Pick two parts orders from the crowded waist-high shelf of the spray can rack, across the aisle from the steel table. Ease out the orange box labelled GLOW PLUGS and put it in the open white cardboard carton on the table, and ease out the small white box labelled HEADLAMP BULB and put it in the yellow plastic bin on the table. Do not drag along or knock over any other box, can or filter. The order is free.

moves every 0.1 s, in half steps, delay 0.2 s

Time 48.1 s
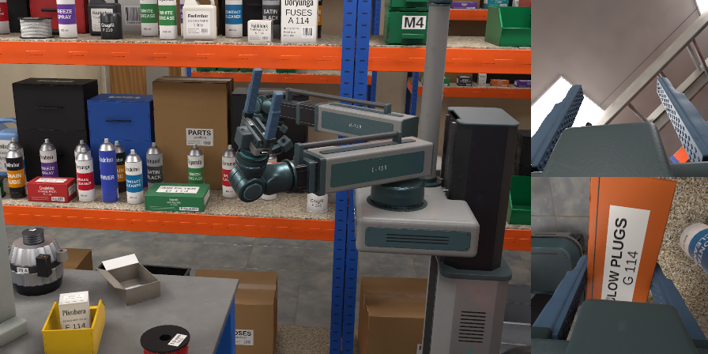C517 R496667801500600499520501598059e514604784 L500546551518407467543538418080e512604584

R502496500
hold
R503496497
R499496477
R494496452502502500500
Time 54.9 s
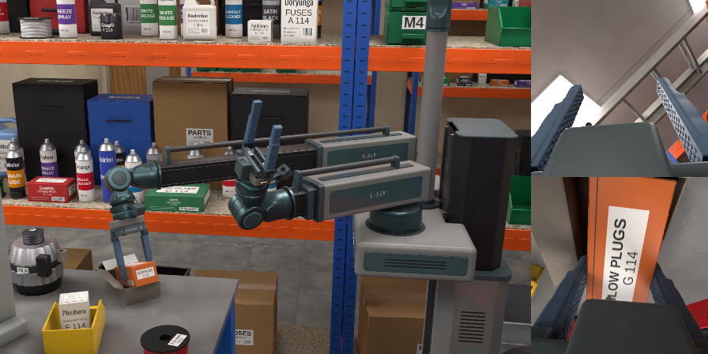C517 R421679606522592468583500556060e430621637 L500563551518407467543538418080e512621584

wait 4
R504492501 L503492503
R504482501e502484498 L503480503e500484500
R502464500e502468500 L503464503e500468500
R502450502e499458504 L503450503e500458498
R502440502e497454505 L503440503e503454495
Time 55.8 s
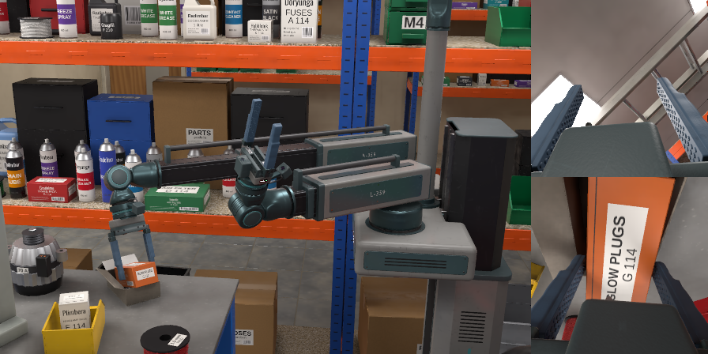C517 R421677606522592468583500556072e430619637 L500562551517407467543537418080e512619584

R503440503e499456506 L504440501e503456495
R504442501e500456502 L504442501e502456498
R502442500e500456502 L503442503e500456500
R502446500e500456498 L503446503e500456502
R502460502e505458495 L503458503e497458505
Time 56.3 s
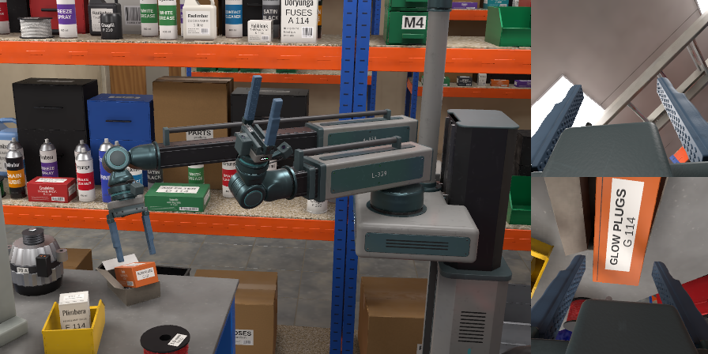C517 R421665606523592467583500556072e430607638 L500549551517407468543536417080e512607583

R503478503e505478495
hold
hold
hold
R502496500
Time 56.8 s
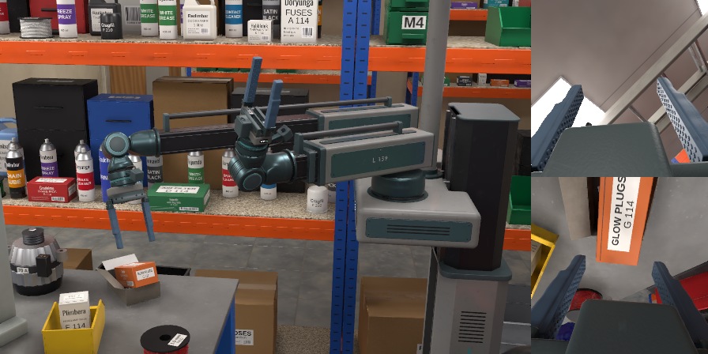C517 R421657606522592468583500556072e430599637 L500542551517407467543538418080e512599584

hold
hold
hold
hold
hold
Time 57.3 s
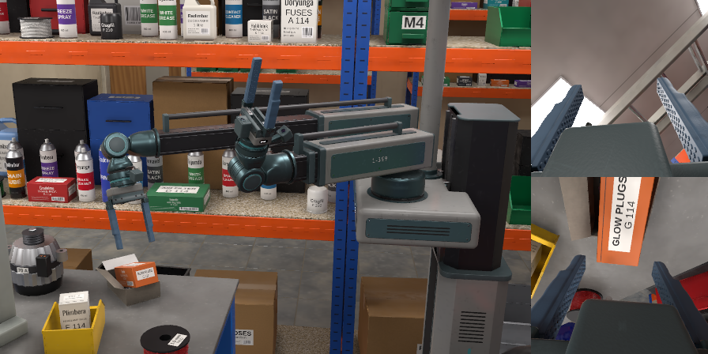C517 R421657606522592468583500556072e430599637 L500542551517407467543537418080e512599584

hold
hold
hold
hold
hold
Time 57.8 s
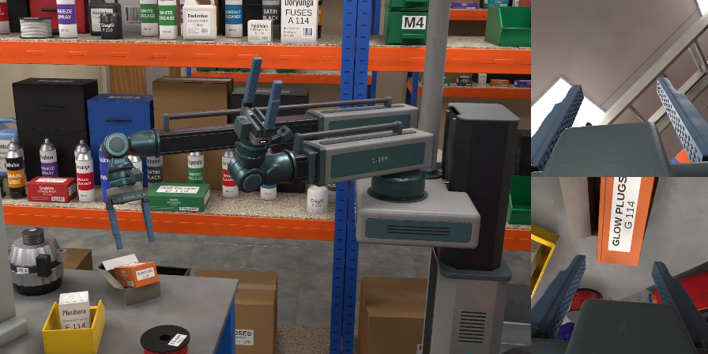C517 R421657606522592468583500556072e430599637 L500542551517407467543537418080e512599584

done
